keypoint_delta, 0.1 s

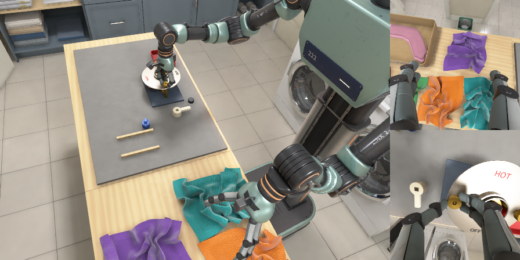R -67 821 915, 0 100 0, -60 0 80, 20, tips 0 -22 145, 12 15 147, -12 16 147. L 117 654 229, -52 82 -26, -45 0 89, 126, tips 0 75 145, 12 -74 147, -12 -74 147. Base. Camera 933, 6 78 62, 100 -7 0

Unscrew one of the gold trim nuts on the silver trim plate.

R499500499491501515511501486t500514495i500491496m500487495 L500500500 B500500500
